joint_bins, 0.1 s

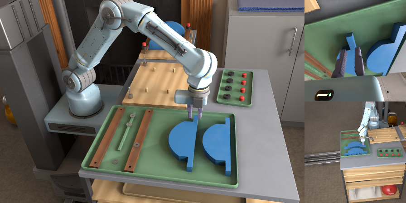R joints 18 35 -5 82 -18 73 46, 592 -206 52, 0 -1 -100, 100 1 0, 21. Torso joints 240. Base. Camera 638 -971 654, -21 79 -58, 98 21 -6

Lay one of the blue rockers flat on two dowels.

127 128 128 128 128 128 129 73 128 128 128 128
